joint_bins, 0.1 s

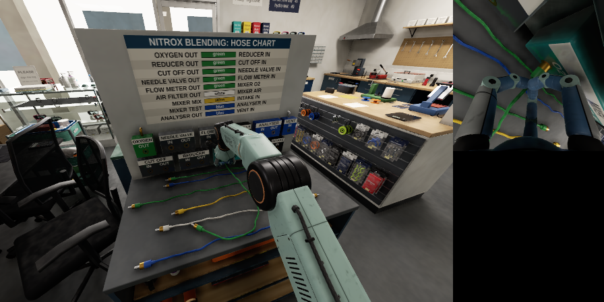R joints -1 42 48 -7 55 76, 730 -12 63, 40 -9 -91, 27 -94 21, 0, tips 0 -6 134, 7 3 129, -2 10 135. Torso joints 149. Base. Head -17 32. Camera 65 183 562, 81 -25 -52, -30 -95 0

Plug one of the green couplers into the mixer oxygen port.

128 128 128 128 128 128 29 128 128 128 128 128 128 128 128 128 128 128 128 128 128 128
